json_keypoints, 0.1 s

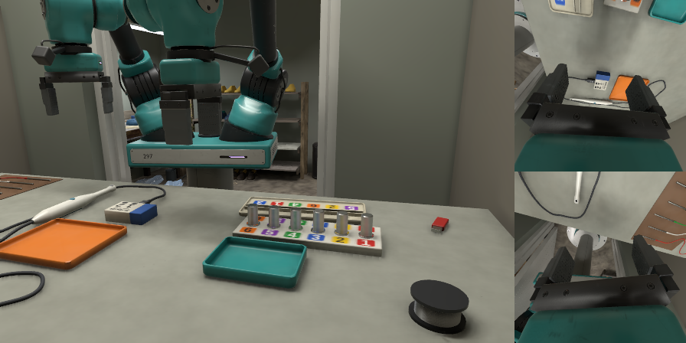R 566 -100 172, 0 0 -100, 31 -95 0, 94. L 710 183 144, 0 0 -100, 99 -16 0, 94. Camera 1236 352 217, -96 -14 -25, -14 99 -2
{"right": {"points": [565.4, -100.4, 291.8, 547.9, -46.1, 171.9, 583.3, -154.4, 171.8]}, "left": {"points": [710.3, 183.2, 264.4, 766.6, 174.1, 144.5, 654.2, 192.7, 144.4]}}

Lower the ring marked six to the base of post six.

{"done": true}
